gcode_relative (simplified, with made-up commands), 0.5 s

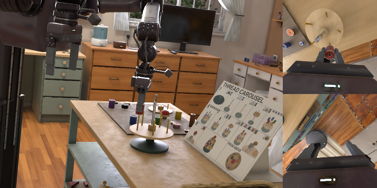R 366 -354 339, -1 0 -100, 0 -100 0, 110. L 466 81 157, 0 0 -100, 20 -98 0, 31. Base. Camera 914 -1335 542, -30 93 -22, 94 33 13

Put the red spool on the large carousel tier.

T2 G91 G1 X-0.2 Y0.4 Z-48.9 A0.0 B0.0 C0.0 S0.5
